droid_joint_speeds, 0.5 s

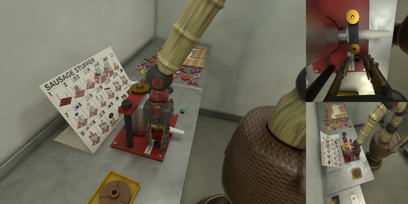R joints -27 7 43 103 1 27 -79, 431 211 34, -1 0 -100, -96 -28 1, 44. Torso joints 261. Camera 185 618 560, 45 -68 -58, -83 -56 2

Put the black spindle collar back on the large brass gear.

[0.00, 0.00, 0.00, 0.00, 0.00, 0.00, 0.00, 0.89, 0.000]
